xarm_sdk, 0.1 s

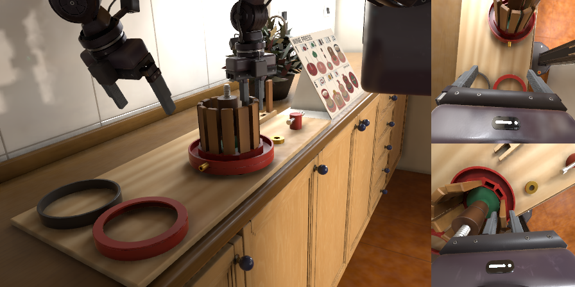R 419 -92 141, 1 0 -100, -50 -87 0, 27. L 477 207 217, 0 -46 -89, -100 -1 0, 110. Base. Camera 12 644 360, 55 -76 -35, -83 -56 -7
right.set_servo_cartesian([419.0, -91.8, 140.5, 180.0, -0.4, -29.7])
right.set_gripper_position(210)
left.set_servo_cartesian([477.3, 206.8, 216.7, -179.9, -27.2, -89.7])
left.set_gripper_position(850)
base.move(0.0, 0.0, 0.0)

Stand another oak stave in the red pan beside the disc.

right.set_servo_cartesian([419.4, -92.6, 140.0, 180.1, -0.5, -29.7])
left.set_servo_cartesian([477.5, 206.9, 216.6, -179.9, -27.2, -89.7])
base.move(0.1, 0.1, 0.0)
